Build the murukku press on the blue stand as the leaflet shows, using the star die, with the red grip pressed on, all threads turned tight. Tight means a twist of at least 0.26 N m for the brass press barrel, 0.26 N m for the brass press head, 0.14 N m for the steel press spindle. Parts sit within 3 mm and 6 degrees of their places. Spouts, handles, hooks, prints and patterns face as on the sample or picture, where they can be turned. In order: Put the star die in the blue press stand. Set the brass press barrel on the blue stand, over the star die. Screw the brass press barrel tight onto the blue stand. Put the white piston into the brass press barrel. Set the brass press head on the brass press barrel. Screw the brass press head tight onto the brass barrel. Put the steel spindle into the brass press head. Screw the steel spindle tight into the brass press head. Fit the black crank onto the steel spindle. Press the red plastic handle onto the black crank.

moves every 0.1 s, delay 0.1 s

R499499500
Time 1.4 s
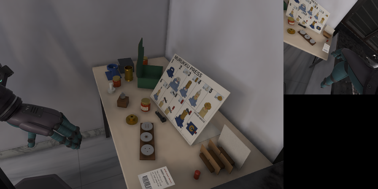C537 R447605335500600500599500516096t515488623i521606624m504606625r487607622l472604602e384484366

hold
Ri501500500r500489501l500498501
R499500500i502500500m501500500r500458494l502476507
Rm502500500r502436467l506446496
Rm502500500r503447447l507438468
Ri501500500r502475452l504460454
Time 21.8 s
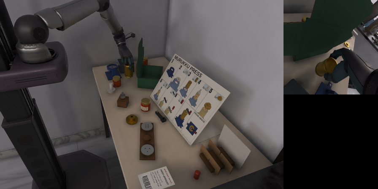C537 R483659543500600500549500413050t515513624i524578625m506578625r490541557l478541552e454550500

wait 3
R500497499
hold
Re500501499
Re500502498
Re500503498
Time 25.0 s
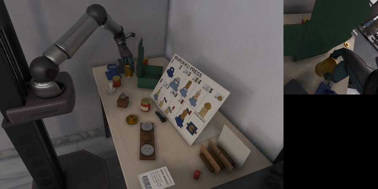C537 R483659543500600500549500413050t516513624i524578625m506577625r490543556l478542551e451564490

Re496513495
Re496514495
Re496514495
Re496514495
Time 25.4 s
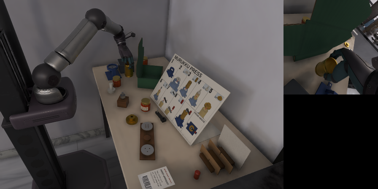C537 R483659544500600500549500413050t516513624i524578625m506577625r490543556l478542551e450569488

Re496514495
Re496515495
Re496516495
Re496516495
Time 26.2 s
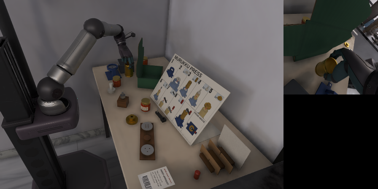C537 R483659543500600500549500413050t516513624i524578625m506577625r490543556l478542551e447579485

Re497510498
R499499499e498509499
Re498508499
hold
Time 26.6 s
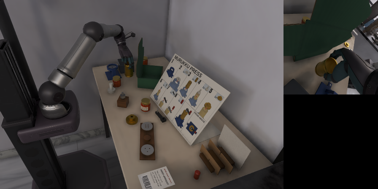C537 R483659543500600500549500413050t516513624i524578625m506577625r490543556l478542551e446583484

Re499505500
hold
hold
hold
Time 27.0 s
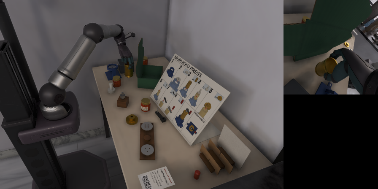C537 R483659544500600500549500413050t516513624i524578625m506577625r490543556l478542551e446584484

Rt500523496
hold
hold
R495492498
R490485497501498500500
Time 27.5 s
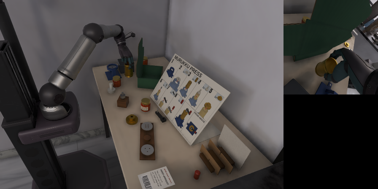C537 R483659544500600500549500413050t515513624i524578625m506578625r490543556l478542551e446584484

R483472494501492500500
R478462491500484500500
R476456488500476500500
R477456488500471500500
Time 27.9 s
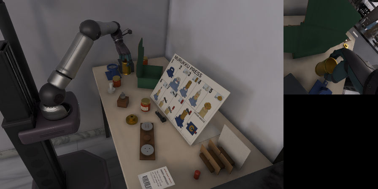C537 R479653543500600501554500416050t515513624i524578625m506578625r490543556l478542551e442578479

R478461489500468500500e481469462
R480466492500467500500
R480471494500467500500
R481474497500467500500
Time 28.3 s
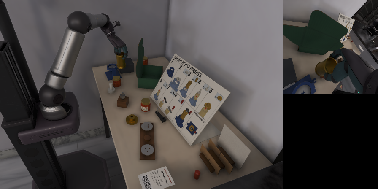C537 R471638539500600500582500443050t515513624i524578625m506578625r490543556l478542551e435566466

R481477499500467500500
R481481501500467500500
R482484502500467500500
R482487504500466500500
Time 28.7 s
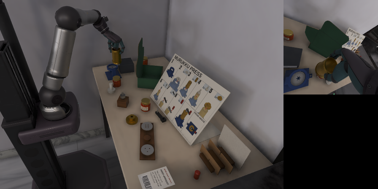C537 R465631539500600500597500476050t514513624i524578625m506578625r490543556l478542551e428559455

R484490506500466500500
R484493508501467500500t503523497m499489497e490493478
R485497509501467500500
R486499510501467500500
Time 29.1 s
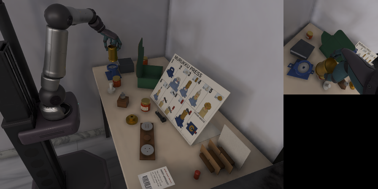C537 R458627541499600500598501521050t515513624i524578625m506578625r490543556l478542551e423556446

R488502512500467500500
R489505513500467500500
R491509515501467500500
R493512515501466500500
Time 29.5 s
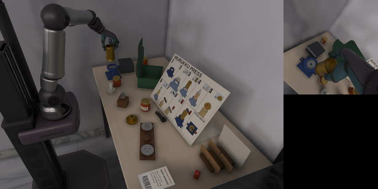C537 R454629545500600499581501558050t516513625i524578625m506577625r490543556l478542551e422555442

R495515516501466500500t501523496e535512500
R498519517501467500500
R500523517500469501500
R502526516500472500500
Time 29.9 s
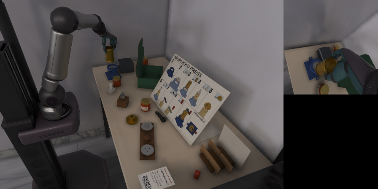C537 R452634551500600499551501586050t516513625i524578625m506577625r490543556l478542551e433558441

R503525512501478500500
R502522508501485500500
R501513503501492500500
R500505500500496500500
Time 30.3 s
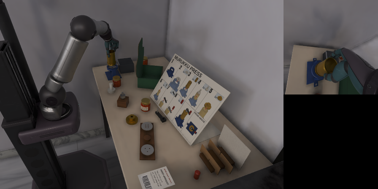C537 R453644557500600500525500597050t515513625i524578625m506577625r490543556l478542551e448566444

hold
Rt500523496
R499498499
hold
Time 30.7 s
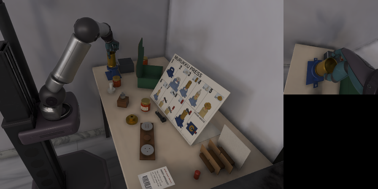C537 R454646557500600499521501598050t515513625i524578625m506577625r490543556l478542551e450568445

R500499499
R501500499
R501503499
R501505499
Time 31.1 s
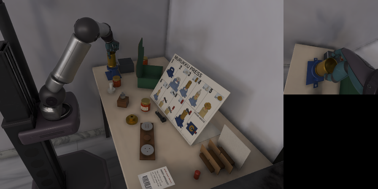C537 R454646557500600499521501598050t514513625i524578625m506577625r490543556l478542551e450568445

R500507499
R499506499
R499504499
hold
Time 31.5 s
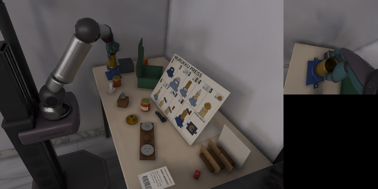C537 R454648557500600500521500598050t514513625i524578625m506577625r490543556l478542551e450568446

hold
hold
R500499498
R500496498
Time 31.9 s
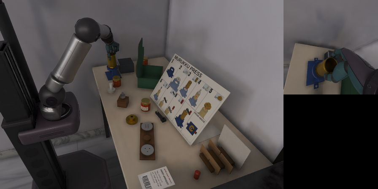C537 R454648558500600500521500598050t515513625i524578625m506577625r490543556l478542551e450568446

R500496498
hold
hold
R499497499
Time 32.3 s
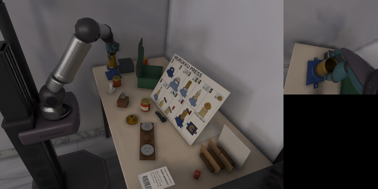C537 R454648557500600499522501598050t514513625i524578625m506577625r490543556l478542551e450568446

hold
hold
R499500499
R499503498
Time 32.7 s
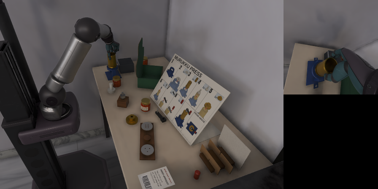C537 R454648557500600499522501598050t514513625i524578625m506577625r490543556l478542551e450568446

R499504498
R499501498
hold
hold
R499502498500520500500t502519497i499489499m501491498e474486511
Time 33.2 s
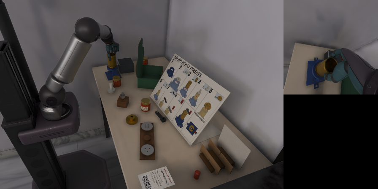C537 R454649557500600500522500598050t514513625i524578625m505578625r490543556l478542551e450568446

R499502499500539500500t502517498i499491499m501492498
R499501498500555500500t502515498
R500501498500560500500t502514498i499492499m500493498
R500501498500564499500t503515498e469500541
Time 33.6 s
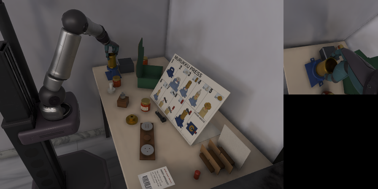C537 R454649557499600499562501579050t513513624i524578625m506578625r490543556l478542551e437562452

R500501498500568499500t504516498i499491499m500492498
R500501498500572499500t504519497i499490499m500491498
R500501498500573499500t504521497
R499501498499574499500t503522497m500491498e497536561
